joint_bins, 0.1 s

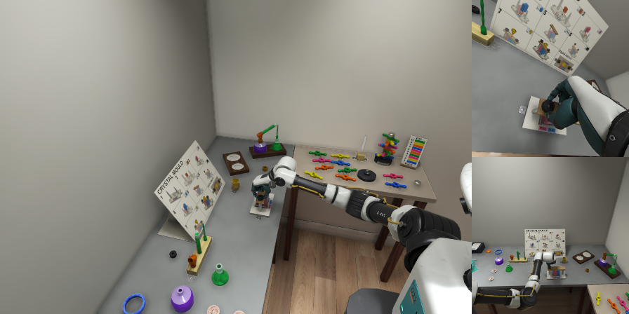R joints 16 54 81 49 -62 7, 488 -584 106, 0 1 -100, 97 -23 0, 9, tips 5 31 122, 16 65 124, 7 44 63, -10 41 57, -22 41 52. Torso joints 361. Base. Camera 325 343 974, 24 -79 -56, -96 -27 -3

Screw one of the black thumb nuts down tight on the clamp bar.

128 123 131 109 122 151 0 129 129 128 128 129 129 128 128 128 127 129 127 128 129 127 128 128 128 128
